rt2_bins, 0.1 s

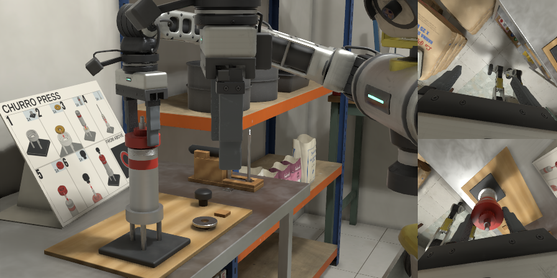R 504 -128 1036, -1 1 -100, 55 -84 -1, 65. L 390 334 1134, 0 0 -100, 0 -100 0, 110. Base. Camera 440 917 1275, -6 -97 -23, -100 6 0

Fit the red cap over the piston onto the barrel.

0 128 128 126 128 128 128 128 128 128 128 128 128 128 0 128 128 128
